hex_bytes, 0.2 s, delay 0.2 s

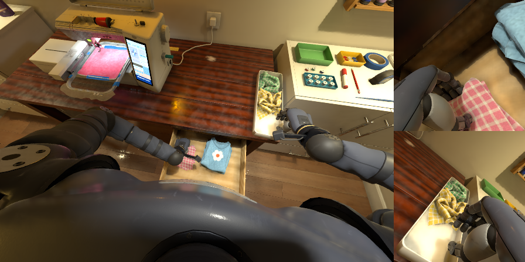R 337 485 261, 5 96 29, 18 -29 94, 24, tips 15 27 125, 21 66 125, 4 66 125, -12 67 122, -27 69 109. L -63 785 242, 0 100 -1, -19 -2 -98, 36, tips 15 -21 124, 21 -72 125, 4 -73 126, -12 -73 122, -27 -75 109. Base. Camera 802, 0 91 42, 100 0 0

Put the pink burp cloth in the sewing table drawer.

800800800800800800BEE800800800800800800800800800800800800800800800800800800800800800A507FC7DE805800820800800820800800827800800821800800800800
